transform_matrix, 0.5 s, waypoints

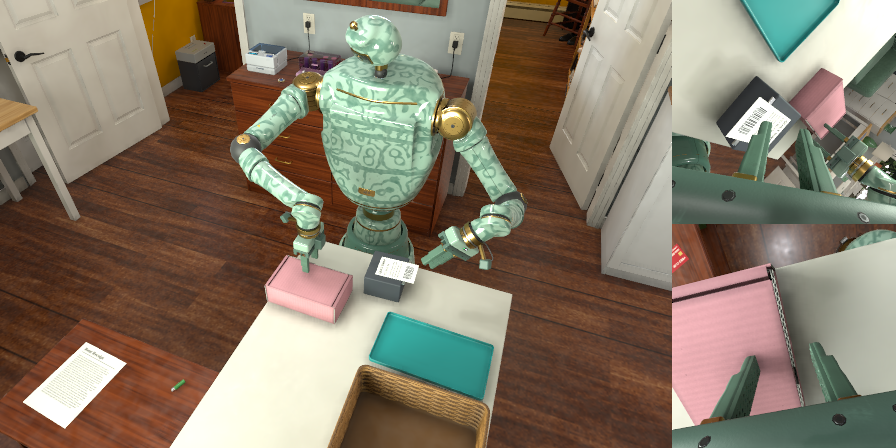R 484 -53 82, 0 -1 -100, -100 -1 0, 52. L 430 288 165, 28 -65 -71, 52 -52 68, 26. Base. Camera 1352 415 1088, -69 -30 -66, -40 92 -1
right matrix: 0.012 -1.000 0.000 0.484 -1.000 -0.012 -0.007 -0.053 0.007 0.000 -1.000 0.082; gripper: 0.052
left matrix: 0.809 0.516 0.282 0.430 0.557 -0.519 -0.648 0.288 -0.188 0.682 -0.707 0.165; gripper: 0.026
base: 0.000 0.000 0.000

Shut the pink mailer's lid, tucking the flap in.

right matrix: 0.010 -1.000 0.001 0.484 -1.000 -0.010 -0.011 -0.053 0.011 0.000 -1.000 0.077; gripper: 0.053
left matrix: 0.991 0.108 0.077 0.405 0.129 -0.642 -0.756 0.311 -0.032 0.759 -0.650 0.161
